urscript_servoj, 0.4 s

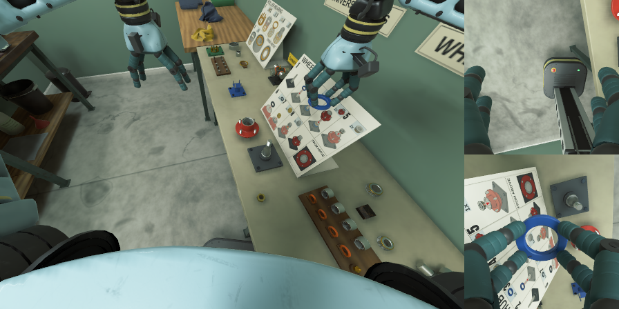R joints 121 41 -104 89 -67 98 130, 495 -196 316, 0 -1 -100, -11 99 -1, 32, tips 19 -24 131, 19 24 131, -19 25 131, -19 -25 131. L joints 124 42 -108 82 -67 99 -53, 515 242 323, 0 0 -100, 0 -100 0, 112, tips 19 66 131, 19 -66 131, -19 -66 131, -19 66 131. Torso joints 735. Base. Head 6 57. Camera 124 7 573, 55 5 -84, 10 -100 0
servoj([2.1200, 0.7091, -1.8132, 1.5455, -1.1722, 1.7134, 2.2740]) # right
rq_move(183) # right
set_thumb([0.019, -0.024, 0.131]) # right
set_index([0.019, 0.024, 0.131]) # right
set_middle([-0.019, 0.025, 0.131]) # right
set_ring([-0.019, -0.025, 0.131]) # right
servoj([2.1595, 0.7411, -1.8925, 1.4285, -1.1640, 1.7213, -0.9223]) # left
rq_move(0) # left
set_thumb([0.019, 0.066, 0.131]) # left
set_index([0.019, -0.066, 0.131]) # left
set_middle([-0.019, -0.066, 0.131]) # left
set_ring([-0.019, 0.066, 0.131]) # left
set_torso([0.735])
set_base([0.000, 0.000, 0.0000])
set_head([0.0960, 0.9873])

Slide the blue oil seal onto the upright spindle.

servoj([1.9612, 0.5090, -1.8202, 1.5653, -1.2308, 1.5234, 2.2888]) # right
rq_move(217) # right
set_thumb([0.018, -0.011, 0.127]) # right
set_index([0.019, 0.006, 0.124]) # right
set_middle([-0.019, 0.005, 0.124]) # right
set_ring([-0.019, -0.006, 0.125]) # right
servoj([2.1592, 0.7407, -1.8922, 1.4287, -1.1636, 1.7207, -0.9214]) # left
set_base([0.000, 0.000, 0.0002])
